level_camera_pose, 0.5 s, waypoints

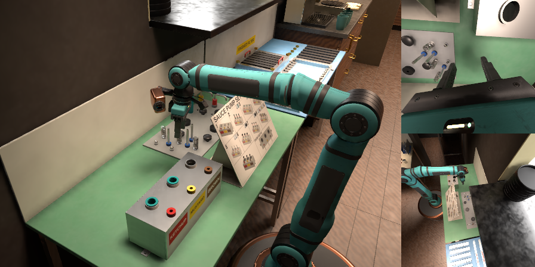R -59 671 1056, -7 100 1, -22 -1 -97, 57. Base. Camera 1666, 2 54 84, 100 -3 0
R485668514493600501478499403057 B500500500

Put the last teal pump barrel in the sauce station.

R489674568486599499506500400057
